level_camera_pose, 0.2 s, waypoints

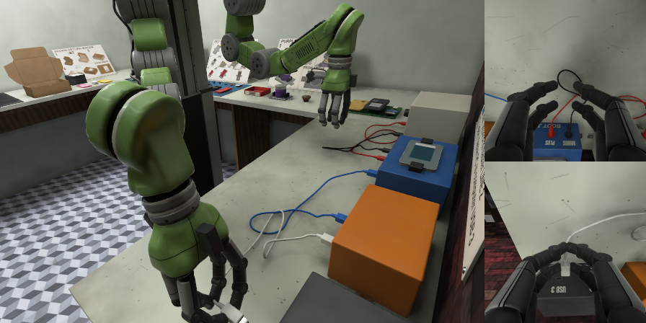R -55 332 210, 23 96 -16, 62 -2 79, 0, tips 19 -2 146, 18 7 146, -18 12 146, -18 -13 146. L 251 283 727, 0 100 0, 63 0 78, 22, tips 19 19 146, 18 -19 147, -18 -19 147, -18 19 147. Base. Camera 1244, -3 48 87, 100 7 0
R486583302523596484562498579000t500500500i500500500m500500500r500500500 L563571432500600500563500578022t500500500i500500500m500500500r500500500 B500500500

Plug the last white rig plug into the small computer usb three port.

R488587296522596483562500578000t499529480i500458469m500458471r500540473 Li500499500m500499500
